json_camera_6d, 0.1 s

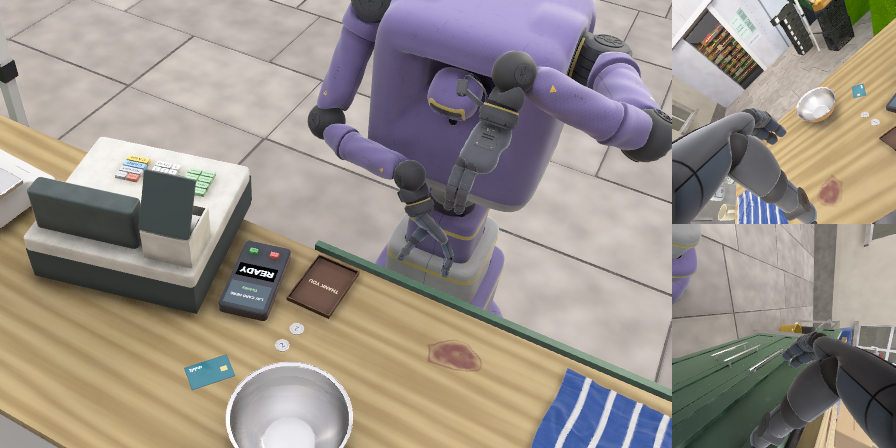R 198 89 1740, -33 94 11, 94 33 2, 83, tips 17 -11 104, 26 93 107, 7 93 107. L 219 -64 1300, -5 70 71, 45 -62 65, 83, tips 17 11 104, 26 -92 107, 7 -92 107. Camera 1380, 5 -71 -71
{"right": {"position": [0.198, 0.089, 1.740], "rotation": [0.016, -0.111, 0.994, 0.943, 0.331, 0.022], "gripper": 0.083, "thumb": [0.017, -0.011, 0.104], "index": [0.026, 0.093, 0.107], "middle": [0.007, 0.093, 0.107]}, "left": {"position": [0.219, -0.064, 1.300], "rotation": [-0.892, -0.350, 0.286, 0.449, -0.617, 0.646], "gripper": 0.083, "thumb": [0.017, 0.011, 0.104], "index": [0.026, -0.092, 0.107], "middle": [0.007, -0.092, 0.107]}}

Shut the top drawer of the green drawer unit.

{"right": {"position": [0.202, 0.125, 1.754], "rotation": [0.014, -0.137, 0.990, 0.941, 0.337, 0.033], "gripper": 0.083, "thumb": [0.017, -0.011, 0.104], "index": [0.026, 0.093, 0.107], "middle": [0.007, 0.093, 0.107]}, "left": {"position": [0.219, -0.064, 1.300], "rotation": [-0.892, -0.350, 0.286, 0.449, -0.616, 0.647], "gripper": 0.083, "thumb": [0.017, 0.011, 0.104], "index": [0.026, -0.092, 0.107], "middle": [0.007, -0.092, 0.107]}}
